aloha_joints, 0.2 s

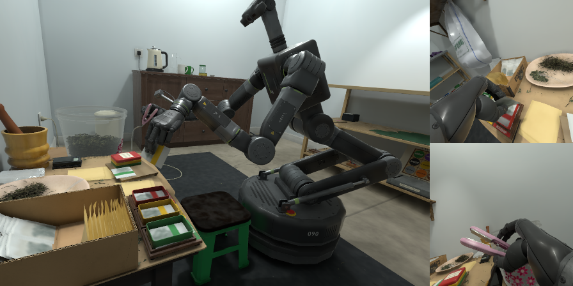R joints 61 27 -25 57 -30 42 116, 752 -178 161, 31 92 -24, 79 -11 61, 35, tips 12 21 124, 24 71 125, 6 70 125, -10 41 61, -22 40 55. L joints 52 11 -8 104 -33 -98 66, 649 351 151, 29 16 -94, -33 -91 -26, 0, tips 14 -38 124, 23 -53 125, 7 -53 125, -10 -42 59, -21 -41 54. Torso joints 21. Base. Camera 538 1031 379, -11 -95 -28, -99 9 8
[0.911, 0.191, -0.142, 1.819, -0.579, -1.702, 1.148, 0.00, 0.014, -0.038, 0.124, 0.023, -0.053, 0.125, 0.007, -0.053, 0.125, -0.010, -0.042, 0.059, -0.021, -0.041, 0.054, 1.066, 0.465, -0.443, 0.994, -0.528, 0.735, 2.030, 0.36, 0.012, 0.021, 0.124, 0.024, 0.071, 0.125, 0.006, 0.070, 0.125, -0.010, 0.041, 0.061, -0.022, 0.040, 0.055, 0.021, 0.000, 0.000, 0.000]

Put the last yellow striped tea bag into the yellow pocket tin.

[0.977, 0.185, -0.117, 1.721, -0.656, -1.794, 1.170, 0.00, 0.015, -0.043, 0.122, 0.023, -0.049, 0.124, 0.006, -0.051, 0.124, -0.010, -0.042, 0.059, -0.021, -0.041, 0.054, 1.065, 0.465, -0.442, 0.994, -0.528, 0.735, 2.030, 0.21, 0.013, 0.026, 0.124, 0.024, 0.070, 0.125, 0.006, 0.070, 0.125, -0.010, 0.041, 0.061, -0.021, 0.040, 0.055, 0.021, 0.000, 0.000, 0.000]
